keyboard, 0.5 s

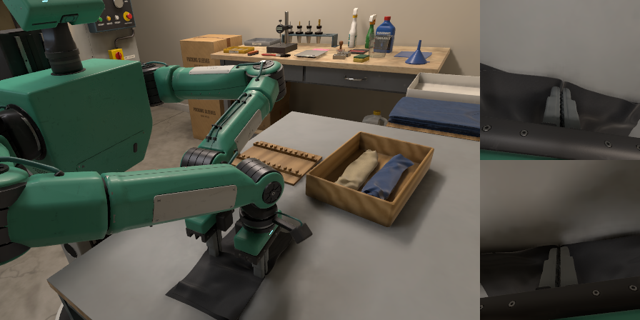R 11 500 451, 0 100 -1, -51 -1 -86, 3. L -86 500 513, 0 100 0, 50 0 86, 3. Base. Camera 514, -3 48 88, 100 6 0

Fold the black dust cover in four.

R> d1 r13 x2 L> r12 x3
